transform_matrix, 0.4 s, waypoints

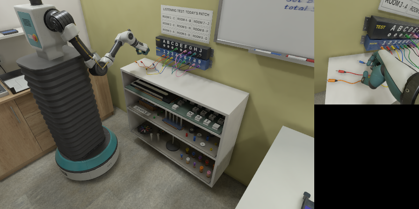R 519 -336 972, 28 25 -93, 71 -70 3, 8, tips 17 30 107, 18 64 108, 6 43 74, -10 40 66, -22 39 60. Base. Camera -638 -1296 1549, 66 48 -58, 57 -82 -3
matrix: 0.644 0.711 0.281 0.519 0.668 -0.702 0.246 -0.336 0.372 0.030 -0.928 0.972; gripper: 0.008; thumb: 0.017 0.030 0.107; index: 0.018 0.064 0.108; middle: 0.006 0.043 0.074; ring: -0.010 0.040 0.066; little: -0.022 0.039 0.060
base: 0.000 0.000 0.000

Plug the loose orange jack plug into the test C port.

matrix: 0.391 0.897 0.205 0.560 0.845 -0.439 0.306 -0.220 0.365 0.054 -0.930 0.883; thumb: 0.017 0.030 0.106; index: 0.017 0.064 0.108; little: -0.021 0.039 0.060
